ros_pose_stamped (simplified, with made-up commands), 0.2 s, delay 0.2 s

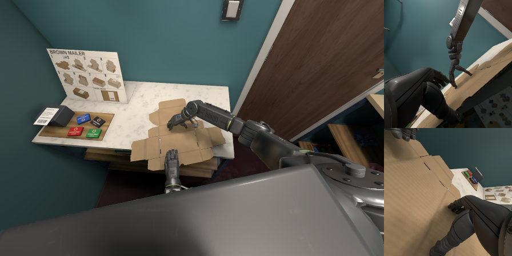R 509 -4 12, 6 2 -100, 8 100 3, 81, tips 12 -11 103, 18 88 105, 3 88 104, -11 90 103, -24 87 86. L 316 28 48, 68 -6 -73, -73 6 -68, 70, tips 12 3 104, 18 -79 106, 3 -79 106, -10 -80 102, -23 -79 90. Base. Camera 115 -13 669, 50 -10 -86, -19 -98 0
right_pose: {position: {x: 0.5092, y: -0.0043, z: 0.0122}, orientation: {x: 0.038, y: 0.999, z: 0.013, w: 0.028}}
right_gripper: {position: 0.0806}
right_thumb: {thumb_x: 0.0121, thumb_y: -0.0113, thumb_z: 0.1027}
right_index: {index_x: 0.0179, index_y: 0.0883, index_z: 0.1045}
right_middle: {middle_x: 0.0031, middle_y: 0.0878, middle_z: 0.1044}
right_ring: {ring_x: -0.0105, ring_y: 0.0896, ring_z: 0.1025}
right_little: {little_x: -0.0236, little_y: 0.0866, little_z: 0.0865}
left_pose: {position: {x: 0.3157, y: 0.0281, z: 0.0476}, orientation: {x: -0.629, y: 0.685, z: -0.270, w: 0.249}}
left_gripper: {position: 0.0700}
left_thumb: {thumb_x: 0.0122, thumb_y: 0.0035, thumb_z: 0.1040}
left_index: {index_x: 0.0177, index_y: -0.0791, index_z: 0.1057}
left_middle: {middle_x: 0.0034, middle_y: -0.0792, middle_z: 0.1058}
left_ring: {ring_x: -0.0104, ring_y: -0.0800, ring_z: 0.1022}
left_little: {little_x: -0.0228, little_y: -0.0795, little_z: 0.0900}
base: {forward: 0.0000, left: 0.0000, turn_left: 0.000}

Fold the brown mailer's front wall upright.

right_pose: {position: {x: 0.5082, y: -0.0053, z: 0.0053}, orientation: {x: 0.038, y: 0.999, z: 0.007, w: 0.025}}
right_thumb: {thumb_x: 0.0127, thumb_y: -0.0103, thumb_z: 0.1031}
right_index: {index_x: 0.0179, index_y: 0.0890, index_z: 0.1046}
right_middle: {middle_x: 0.0035, middle_y: 0.0914, middle_z: 0.1056}
right_ring: {ring_x: -0.0105, ring_y: 0.0897, ring_z: 0.1025}
right_little: {little_x: -0.0238, little_y: 0.0876, little_z: 0.0856}
left_pose: {position: {x: 0.3577, y: 0.0285, z: 0.1413}, orientation: {x: -0.641, y: 0.697, z: -0.235, w: 0.219}}
left_gripper: {position: 0.0658}
left_thumb: {thumb_x: 0.0132, thumb_y: -0.0004, thumb_z: 0.1048}
left_index: {index_x: 0.0177, index_y: -0.0793, index_z: 0.1057}
left_middle: {middle_x: 0.0035, middle_y: -0.0793, middle_z: 0.1058}
left_ring: {ring_x: -0.0104, ring_y: -0.0801, ring_z: 0.1022}
left_little: {little_x: -0.0230, little_y: -0.0808, little_z: 0.0899}
